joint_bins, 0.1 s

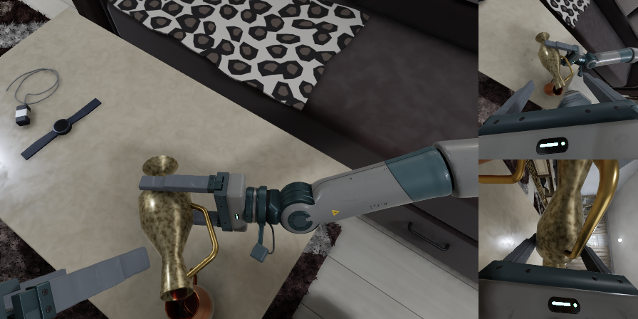R joints 72 0 -110 82 -69 -22 -113, 578 353 644, 25 97 -7, 21 2 98, 100. L joints 11 66 26 130 103 -98 45, 435 393 808, 35 -47 -81, -5 -87 48, 128. Torso joints 425. Camera 349 226 1206, 45 -6 -89, -17 -99 -2

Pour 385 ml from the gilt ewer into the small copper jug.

128 128 128 128 128 128 127 178 128 128 128 128 128 128 128 255 128
